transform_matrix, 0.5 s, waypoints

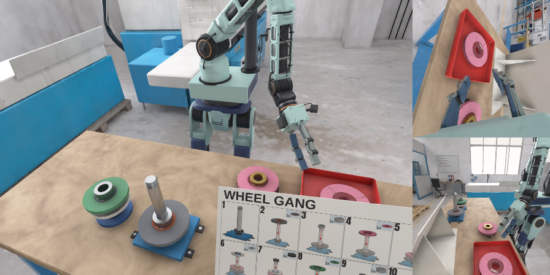R 360 429 101, 66 45 -60, 46 38 80, 64. Base. Camera 1015 385 662, -73 -34 -59, -36 93 -9
matrix: -0.592 0.459 0.662 0.360 0.805 0.384 0.453 0.429 -0.046 0.801 -0.597 0.101; gripper: 0.064
base: 0.000 0.000 0.000

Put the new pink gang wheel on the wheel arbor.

matrix: -0.124 0.315 0.941 0.312 0.992 0.068 0.108 0.300 -0.030 0.947 -0.321 0.081
